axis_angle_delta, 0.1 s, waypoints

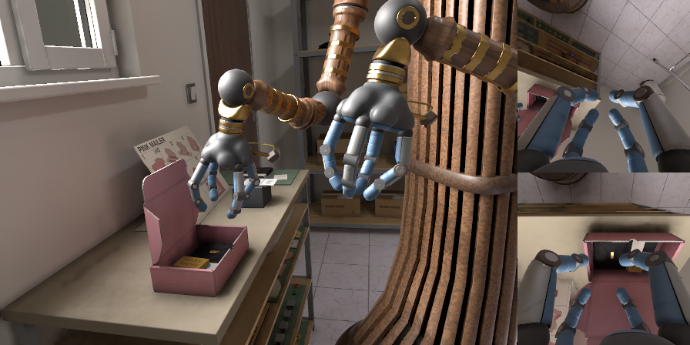R 612 40 142, 19 -11 -97, 95 27 16, 82, tips 0 -51 179, 51 0 179, 0 50 178, -51 0 179. L 417 355 241, 31 1 -95, -67 71 -22, 36, tips 0 28 179, 28 0 179, 0 -28 178, -28 0 179. Base. Camera 735 966 454, -22 -94 -25, -96 25 -8

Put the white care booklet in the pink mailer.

right position: -5.7 -9.9 1.0; gripper: 8.6; thumb: 0.0 -0.2 0.0; index: 0.2 0.0 0.0; middle: 0.0 0.2 0.0; ring: -0.2 0.0 0.0
left position: 0.0 0.0 0.0; rotation: 0.29 0.23 -0.93 0.5; gripper: 3.6; thumb: 0.0 0.0 0.0; index: 0.0 0.0 -0.1; middle: 0.0 0.0 0.0; ring: 0.0 0.0 0.0
base: 0.0 0.0 0.0
